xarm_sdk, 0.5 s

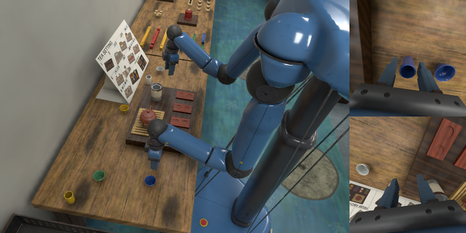R 511 -301 152, 5 -1 -100, -66 75 -4, 43. L 379 194 39, 0 0 -100, -19 98 0, 46. Base. Camera 162 761 985, 18 -66 -73, -94 -34 8
right.set_servo_cartesian([510.7, -301.0, 151.7, -177.7, 2.0, -138.8])
right.set_gripper_position(385)
left.set_servo_cartesian([379.3, 194.3, 38.6, 179.8, -0.1, -168.8])
left.set_gripper_position(419)
base.move(0.0, 0.0, 0.0)

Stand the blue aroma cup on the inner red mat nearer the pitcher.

right.set_servo_cartesian([510.7, -300.9, 151.7, -177.7, 2.0, -138.8])
left.set_servo_cartesian([379.5, 194.4, 37.9, 179.9, 0.0, -168.8])
left.set_gripper_position(238)
base.move(0.0, 0.1, 0.0)
